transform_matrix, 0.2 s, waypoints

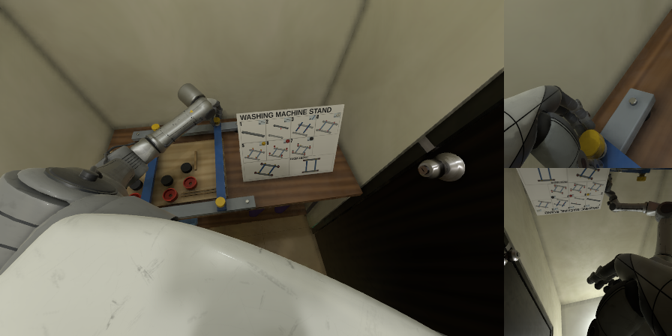R 80 -290 192, 44 -35 82, 52 85 9, 104, tips 9 -10 133, 25 112 135, 7 113 135, -11 113 131. L 673 450 84, -1 -1 -100, -100 -9 1, 41, tips 14 -22 134, 25 -80 135, 6 -79 135, -10 -44 69. Base. Camera 114 28 718, 49 20 -85, 38 -93 0
right matrix: 0.733 0.515 0.444 0.080 -0.386 0.853 -0.353 -0.290 -0.560 0.087 0.824 0.192; gripper: 0.104; thumb: 0.009 -0.010 0.133; index: 0.025 0.112 0.135; middle: 0.007 0.113 0.135; ring: -0.011 0.113 0.131
left matrix: 0.090 -0.996 -0.013 0.673 -0.996 -0.090 -0.014 0.450 0.012 0.014 -1.000 0.084; gripper: 0.041; thumb: 0.014 -0.022 0.134; index: 0.025 -0.080 0.135; middle: 0.006 -0.079 0.135; ring: -0.010 -0.044 0.069
base: 0.000 0.000 0.000

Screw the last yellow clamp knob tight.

right matrix: 0.733 0.515 0.444 0.081 -0.385 0.853 -0.353 -0.290 -0.560 0.088 0.824 0.192
left matrix: 0.356 -0.934 -0.001 0.673 -0.934 -0.356 0.000 0.450 0.000 0.001 -1.000 0.084; gripper: 0.038; thumb: 0.014 -0.023 0.134; index: 0.025 -0.078 0.135; middle: 0.006 -0.078 0.135; ring: -0.010 -0.044 0.071
